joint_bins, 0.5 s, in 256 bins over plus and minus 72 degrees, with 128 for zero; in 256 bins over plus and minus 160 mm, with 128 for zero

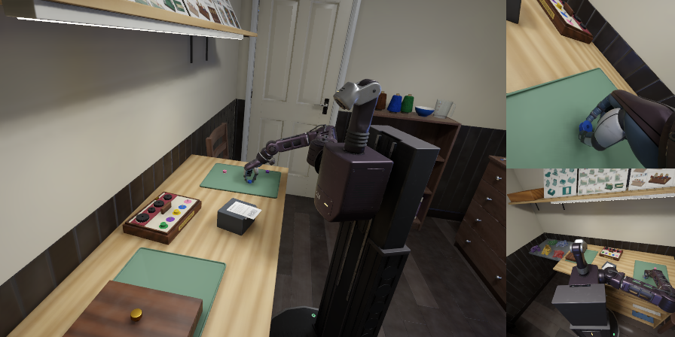R joints 92 125 -113 110 88 -34 -11, 241 -516 24, 0 0 -100, 99 -12 0, 7, tips 13 25 104, 13 54 105, 5 37 60, -8 34 53, -18 33 48. Torso joints 650. Base. Camera 566 743 669, -24 -88 -41, -97 22 8

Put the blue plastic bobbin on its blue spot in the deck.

123 116 149 145 109 112 169 0 128 128 128 128 128 128 128 128 126 128 128 127 128 128 126 127 128 128 128
